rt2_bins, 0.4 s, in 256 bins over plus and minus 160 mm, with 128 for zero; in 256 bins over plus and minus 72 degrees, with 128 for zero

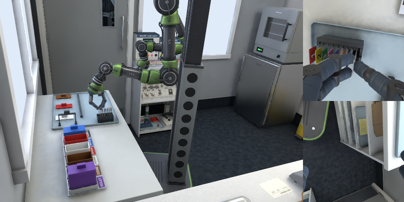R 224 -175 128, 35 18 -92, 87 31 39, 126, tips 0 -75 146, 12 74 147, -12 74 147. L 412 252 98, -11 -4 -99, 92 38 -11, 0, tips 0 8 145, 12 -7 147, -12 -8 146. Base. Camera 136 1503 746, -2 -90 -43, -100 -1 7

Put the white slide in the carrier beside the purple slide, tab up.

0 128 128 128 128 128 128 0 128 128 128 128 128 128 128 128 128 128 128 154 128 128 128 250 128 129 128 128 126 128 128 127 128 128 128 128
